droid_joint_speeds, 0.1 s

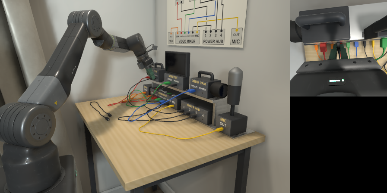R joints -51 56 42 -19 64 49, 632 508 153, 43 6 -90, 14 -99 0, 11. Torso joints 369. Base. Camera 207 -629 375, 30 91 -27, 95 -32 -3

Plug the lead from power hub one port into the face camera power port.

[0.00, 0.00, 0.00, 0.00, 0.00, 0.00, 0.80, 0.000, 0.000, 0.000, 0.00]
